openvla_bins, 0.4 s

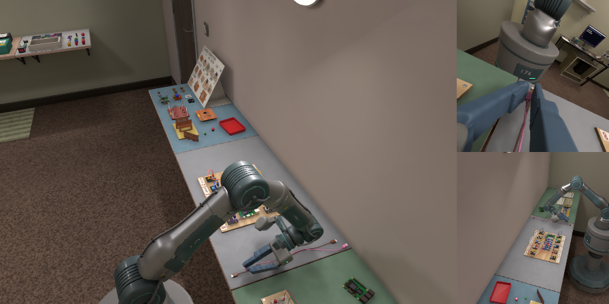R 67 392 1181, -84 54 4, -40 -66 64, 9. Base. Camera 1063, -3 -81 -58

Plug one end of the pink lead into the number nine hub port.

131 75 91 127 171 109 19 128 128 128
